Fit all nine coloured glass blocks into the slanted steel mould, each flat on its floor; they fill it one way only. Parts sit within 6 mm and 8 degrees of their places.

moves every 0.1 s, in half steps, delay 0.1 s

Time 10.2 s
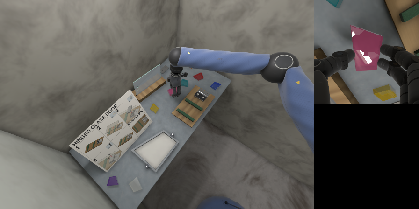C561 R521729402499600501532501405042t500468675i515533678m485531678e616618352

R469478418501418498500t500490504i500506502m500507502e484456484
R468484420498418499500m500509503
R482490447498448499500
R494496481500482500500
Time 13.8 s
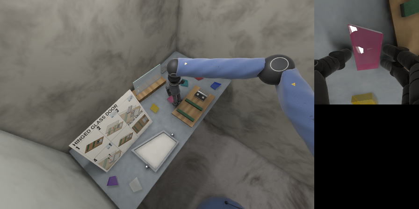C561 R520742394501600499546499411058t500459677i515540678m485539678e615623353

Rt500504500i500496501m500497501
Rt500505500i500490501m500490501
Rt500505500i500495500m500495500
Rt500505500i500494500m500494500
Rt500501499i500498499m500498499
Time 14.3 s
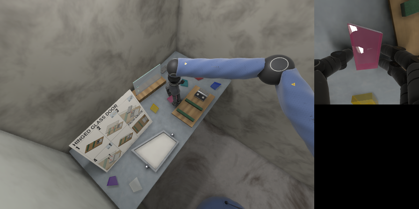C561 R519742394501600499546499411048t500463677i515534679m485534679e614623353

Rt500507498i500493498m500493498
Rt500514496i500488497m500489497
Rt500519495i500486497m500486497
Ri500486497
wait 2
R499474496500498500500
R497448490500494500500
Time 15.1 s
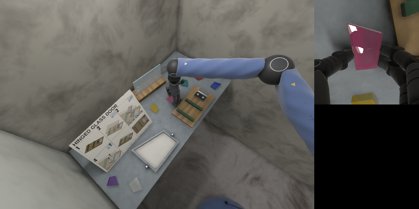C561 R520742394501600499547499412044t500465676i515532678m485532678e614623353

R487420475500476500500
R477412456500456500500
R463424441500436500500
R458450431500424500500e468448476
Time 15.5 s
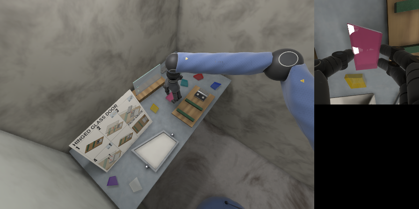C561 R516726388500600499566499425044t500465676i515532678m485532678e615614351

R457468426500418500500
R461472421500416500500
R466478421502418501500
R467484417500418500500
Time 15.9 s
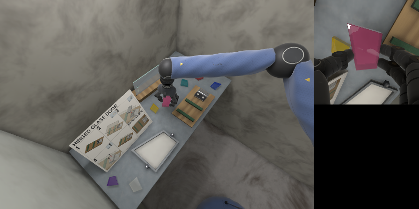C561 R507719373501600499597499476044t500465676i515532678m485532678e609604346

R469488416500418500500
R472494414500418500500e470466475
R468500413500418500500e469480479
R464506414500424500500e467502487
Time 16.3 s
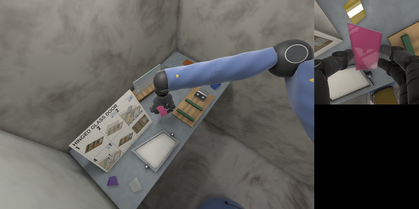C561 R501717355502600500593498536044t500465676i515532678m485532678e604596341

R459516414500442500500
R459520421500460500500
R464516437497480501500
R474510458497494501500
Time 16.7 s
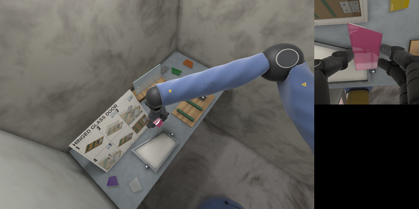C561 R493721338502600501572498569044t500465676i515532678m485532678e596596337

R488506479
hold
hold
hold
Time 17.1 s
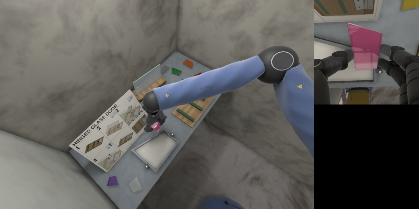C561 R490722335502600500572499570044t500465676i515532678m485532678e592597336

R503504478
R507510456
R512518432502498501500
R515526418502500501500
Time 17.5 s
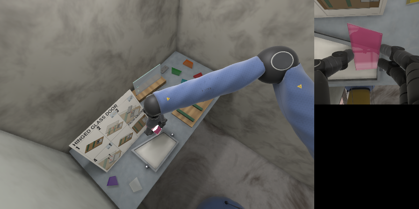C561 R491724329501600500572499570044t500465676i515532678m485532678e592598337

R517534419
R512536432
R508532456500500500500
R505528474e488512498
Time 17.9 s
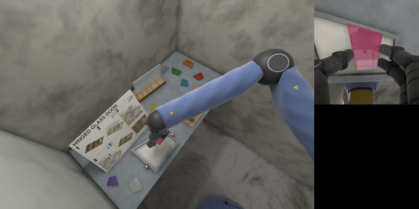C561 R494731314501600501572499570044t500465676i515532678m485532678e591601337

R502516488
hold
R501498498
hold
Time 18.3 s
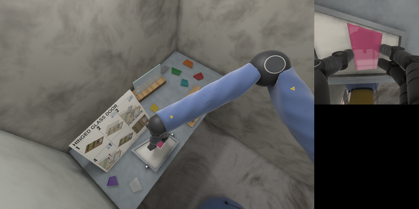C561 R495734312501600501572499570044t500465676i515532678m485532678e590602337

hold
R501504498
R501508498
R501510498
R501510498
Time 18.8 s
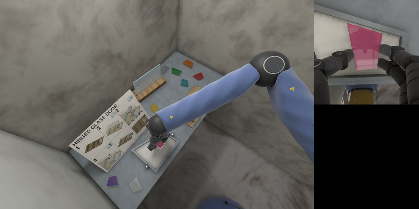C561 R495735312501600501572499570044t500465676i515532678m485532678e590603337

R501510498
R501510498
R499510497502500501500
R499512496
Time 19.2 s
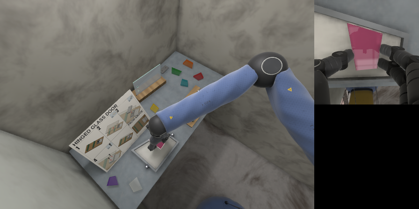C561 R495738312501600501572499570044t500465676i515532678m485532678e589604337

R499512496
R501510498
R501510498
R501506498
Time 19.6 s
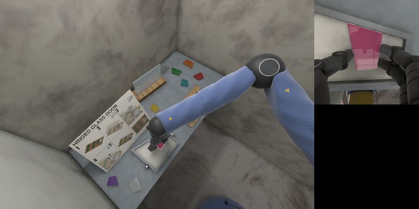C561 R495740312501600501572498570044t500465676i515532678m485532678e588606337

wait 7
Rt500511497i500491498m500491498
Rt500503500i500498500m500498500
Rt500499500i500501500m500501500
Rt500498500i500502500m500503500
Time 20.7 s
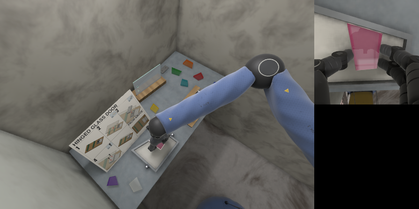C561 R495741312501600501572498570047t500464677i515533679m485533678e588606337

Rt500497500i500503500m500503500
Rt500497500i500504500m500504500
hold
Rt500499500i500503500m500503500
R501494498
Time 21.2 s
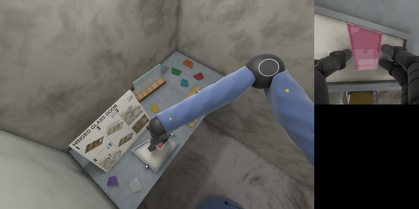C561 R495741312501600501572498570054t500460677i515537679m485537678e588607338

R501472498
R502446501503502503500
R506422515509506516500
R512414532519512532500t500494500i500505500m500506500
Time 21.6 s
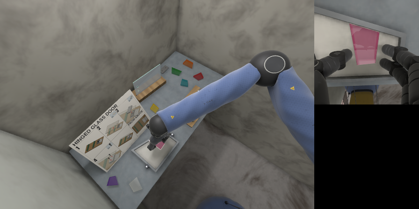C561 R495733313498600503572499569055t500460677i515538678m485538678e591603338

R517430548528522548500i500506500
R516456552531530559500e619496542
R516472560529538565500e612518542
R515480566521544564500e598538540
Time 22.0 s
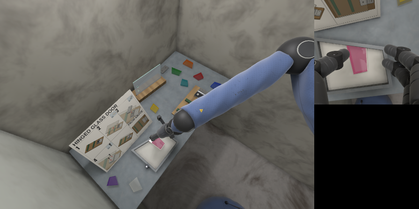C561 R497719324465590525581515557066t500455677i515544678m485543678e613597345

R514488583507550555500e585550537
R512496597490556543500e568548529
R498506605473558529500e540542520
R486514605463556515500e513530511
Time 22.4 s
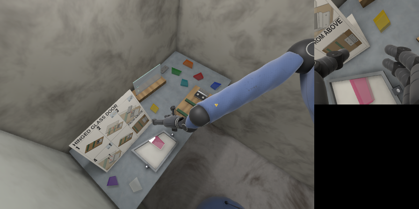C561 R499716344449575542586546523067t500455677i515544678m485544678e630605352

R473518592453552495500e466516499
R468522576446546480500e428510488
R466522558451538471500
R469522547458530469500
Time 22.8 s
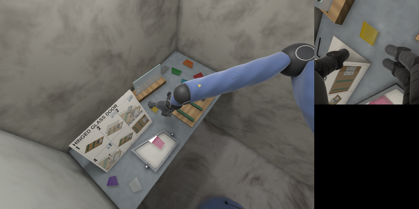C561 R493721362469591528589539474067t500454677i515544678m485544678e625610353

R471524541463524471500
R472532539469520473500
R473542535474516472500
R479544525483510482500
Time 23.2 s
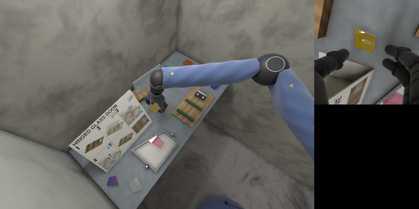C561 R488728371493600506587509452067t500454677i515544678m485544678e601615346

R487540513493504489500
R500526506499500496500
hold
R501502498
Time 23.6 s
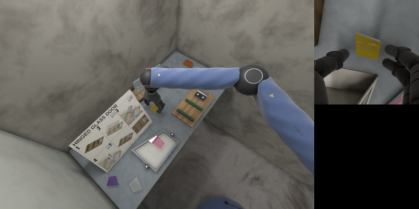C561 R486735374500600499586499449067t500454677i515544678m485544678e586622340

hold
hold
hold
R502508494500502500500t500501500i500499500m500499500
R503516492t500505499i500496499m500496499
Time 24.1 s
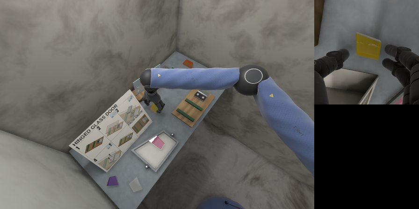C561 R485735374500600500586500449067t500454677i515544678m485544678e586622340

R500526494t500502500i500497500m500498500
R499528496t500506499i500495499m500496499
R501524496t500500501i500500501m500500501
R501516498i500501500
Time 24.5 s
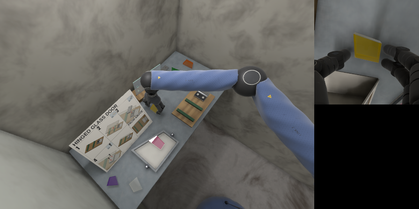C561 R486740373500600500586499449060t500458676i515541678m485541678e586625340

Rm500501500
Rt500499500
Rt500505500i500495500m500495500
hold
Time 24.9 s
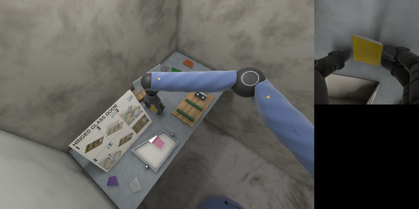C561 R486742374500600500586500449061t500457677i515542678m485541678e586626341

Rt500505500i500495500m500495500
Rt500506500i500495500m500495500
Ri500501500m500495500
Rt500504499i500497499m500497499
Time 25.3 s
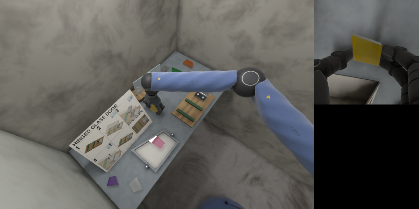C561 R486742374500600500586500449051t500463677i515537678m485536679e586626341

Rt500510497i500492498m500493498
Rt500516495i500486497m500487497
Rt500518495i500485497m500486497
Rt500518495i500485497m500485497
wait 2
R501478496
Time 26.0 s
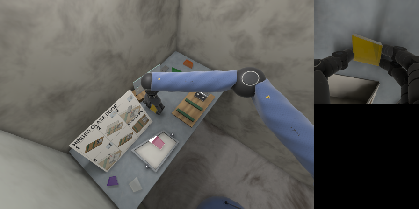C561 R486742374500600500586500449048t500465676i515536678m485535678e586626341

R504452493
R513420479502492501500e525444502
R527404465500482500500
R545408443500468500500
